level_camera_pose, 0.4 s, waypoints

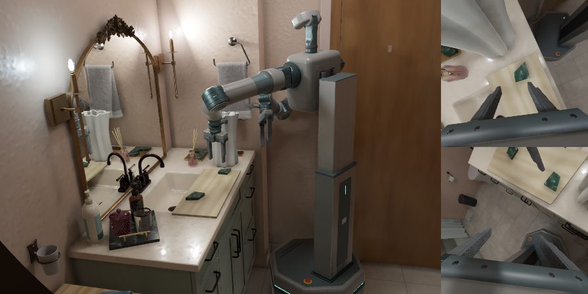R 202 773 2155, -6 84 -54, -21 52 83, 128. L -70 851 2140, -1 99 12, 85 7 -53, 72. Base. Camera 958, -2 34 94, 100 6 0
R551693789494584446479552583128 L483713785499599512585507447072 B500500500

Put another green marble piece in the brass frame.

L489723784505599511587501451072
